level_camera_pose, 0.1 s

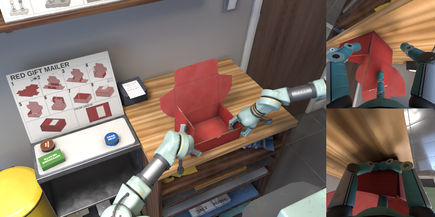R 303 955 868, -39 90 21, -55 -4 -84, 5, tips 0 -9 140, 9 -2 135, -2 13 143. L 76 893 731, 19 75 63, -86 44 -27, 100, tips 0 58 146, 50 -29 147, -50 -29 147. Base. Camera 981, -1 69 72, 100 1 0
R576739467461590521445496416005t500500500i500500500m500500500 L519723433519575563414544473100t500500500i500500500m500500500 B500500500

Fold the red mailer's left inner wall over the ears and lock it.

R576742467462590520446496416004t500513492i493503499m523475476 L526723438520573566414545475077t500488500i490506500m511506500
